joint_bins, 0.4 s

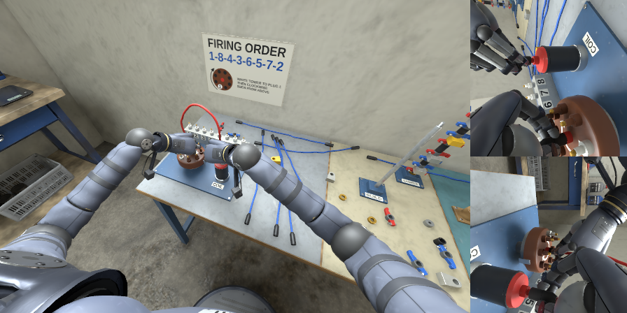R joints 46 0 -62 90 26 -57 -41, 546 182 151, 71 7 -70, -12 99 -1, 9, tips 15 32 124, 24 58 126, 7 56 125, -10 42 56, -21 41 51. L joints 13 47 -10 107 60 -56 -75, 572 319 128, 66 24 -71, -24 97 10, 7, tips 13 -33 124, 21 -53 125, 5 -57 125, -10 -43 56, -22 -42 51. Torso joints 708. Base. Camera 124 19 638, 65 16 -74, 24 -97 0

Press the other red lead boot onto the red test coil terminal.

129 128 129 122 137 129 125 0 131 143 116 126 120 123 127 121 123 128 129 128 128 128 128 128 128 128 128 128 128 128 0 128 128 128 128 128 128 128 128 128 128 128 128 128 128 128 128 128 128 128
